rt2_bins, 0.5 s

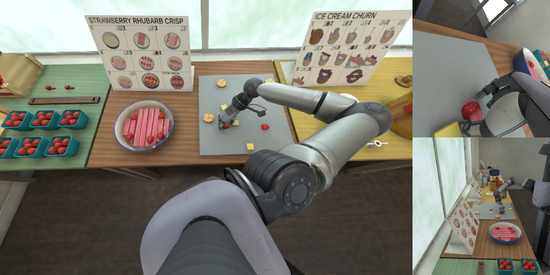R 328 -236 24, 0 0 -100, -6 100 0, 27, tips 13 12 104, 13 66 105, 5 36 63, -8 34 56. Base. Head -26 67. Camera 102 -28 581, 35 -17 -92, -44 -90 0

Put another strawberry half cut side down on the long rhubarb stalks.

0 128 128 127 127 129 128 194 128 132 128 128 124 128 128 128 128 128 128 128 128 128 128 128 128
